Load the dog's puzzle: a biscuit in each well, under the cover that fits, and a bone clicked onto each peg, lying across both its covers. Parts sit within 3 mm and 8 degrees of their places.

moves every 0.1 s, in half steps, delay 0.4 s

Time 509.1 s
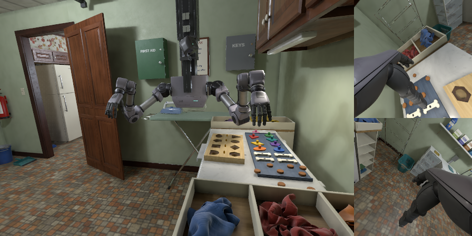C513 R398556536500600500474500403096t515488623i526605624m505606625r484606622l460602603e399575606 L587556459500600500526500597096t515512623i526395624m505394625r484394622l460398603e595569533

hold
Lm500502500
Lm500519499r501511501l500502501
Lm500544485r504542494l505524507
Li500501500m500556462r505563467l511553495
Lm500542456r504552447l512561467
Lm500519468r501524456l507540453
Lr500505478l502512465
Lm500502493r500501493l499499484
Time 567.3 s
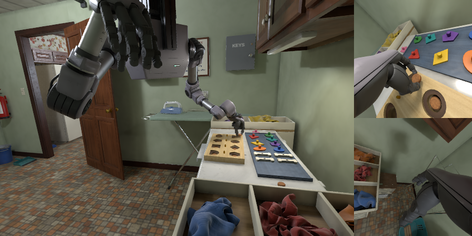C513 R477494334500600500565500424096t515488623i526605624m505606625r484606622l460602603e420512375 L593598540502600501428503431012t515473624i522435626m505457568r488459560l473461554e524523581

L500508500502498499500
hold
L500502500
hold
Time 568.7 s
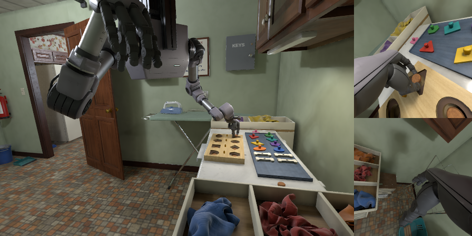C513 R477494334500600500565500424096t515488623i526605624m505606625r484606622l460602603e421512375 L591603548502600503436503423013t515473625i522434626m505457568r488459560l473461554e523523582

L499492498t500505500i500494500m500500501r500500501l500500501
L500482493500504500500t500508500i501492500m500500504r500501504l500501503
L502474482500510500500t500508500i501492500m500500505r500501505l500501504
L503476453501526502500t500505500
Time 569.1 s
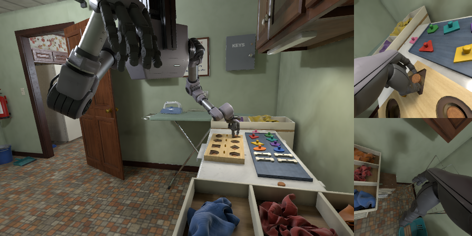C513 R477494334500600500565500424096t515488623i526605624m505606625r484606622l460602603e421512375 L592603548502600502436503424015t515475625i522433626m505457568r488459560l473461554e524522583

L505484420501544502500m500500503r500500503l500500502
L506494393498558501500
L507498380498564501500l500500501
L507500376498566501500
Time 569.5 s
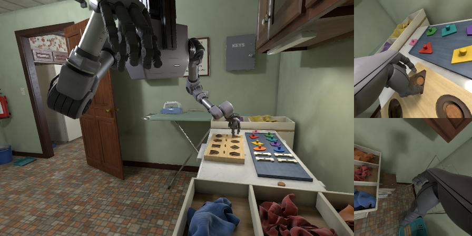C513 R477494334500600500565500424096t515488623i526605624m505606625r484606622l460602603e421512375 L592599545502600502431503427027t515482625i523424626m505457572r489460564l473462558e523522583

L507500376498568501500
L509500375498570501500
L509500375498570501500
L507500376498568501500
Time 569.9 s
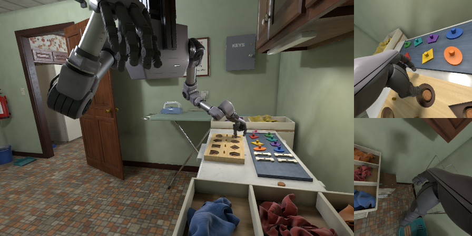C513 R477494334500600500565500424096t515488623i526605624m505606625r484606622l460602603e421512375 L593598521501600502407501464029t515484625i523423626m505457574r489460566l473462559e514534569

L507500376496568501500
L507500373496568501500
L507500373498568501500
L507500373498570501500
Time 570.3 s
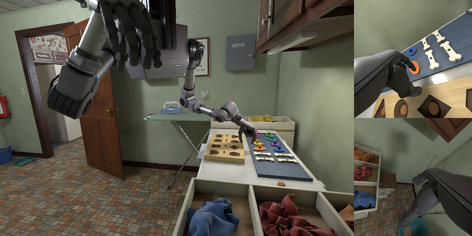C513 R477494334500600500565500424096t515488623i526605624m505606625r484606622l460602603e421512375 L594598493501600501401500515029t515484625i523423626m505457574r489460566l473462559e512544552

L509500375496570501500
L507500373496570501500
L508500377498566501500
L509500375498568501500
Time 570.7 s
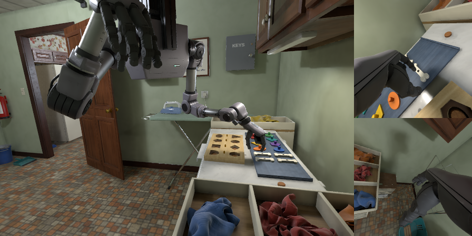C513 R477494334500600500565500424096t515488623i526605624m505606625r484606622l460602603e421512375 L596597466501600500421500562029t515484625i523423626m505457574r489460566l473462559e518550533

L506502379497566502500
L505514391497560502500
L504528409497550499500
L503540443498532501500
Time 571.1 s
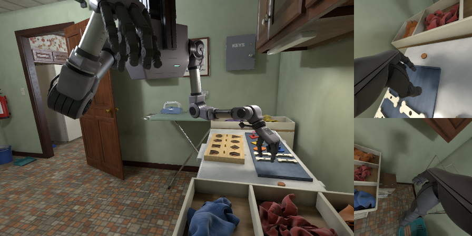C513 R477494334500600500565500424096t515488623i526605624m505606625r484606622l460602603e421512375 L598598438501600499463501593029t515484625i523423626m505457574r489460566l473462559e531550511

L500542474498516501500
L498532494
L499518498
L502508499
